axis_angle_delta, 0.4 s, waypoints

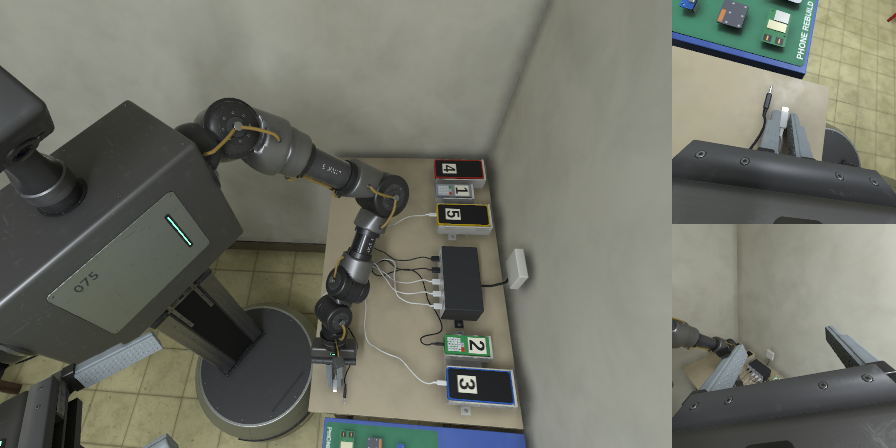R 389 -67 746, 36 93 -7, 86 -30 41, 110. L 393 96 16, 35 -50 -79, -82 -57 0, 12. Base. Camera 569 10 1104, -37 36 -86, 78 62 -7

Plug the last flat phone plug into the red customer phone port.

right position: 0.0 0.0 0.0
left position: 0.0 0.0 0.3; rotation: 0.01 0.03 1.00 0.5; gripper: 0.0
base: 0.0 0.0 0.0
